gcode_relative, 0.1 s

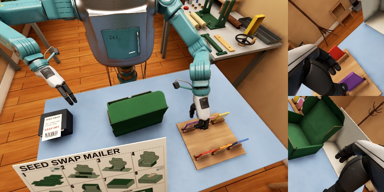R 453 -259 183, 17 12 -98, 80 56 21, 91, tips 15 -6 124, 21 99 125, 4 100 126. L 630 266 117, 0 0 -100, -99 -13 0, 32, tips 15 -23 124, 21 -70 125, 4 -70 125. Base. Camera 844 7 667, -56 9 -82, 16 99 0

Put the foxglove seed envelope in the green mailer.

T1 G91 G1 X0.0 Y0.0 Z0.0 A0.0 B0.0 C0.0 S91.1
T2 G91 G1 X0.2 Y0.0 Z-10.6 A0.0 B0.0 C0.0 S26.7
T2 M100 (thumb) -0.9 3.9 1.0
T2 M100 (index) 0.0 -1.0 1.0
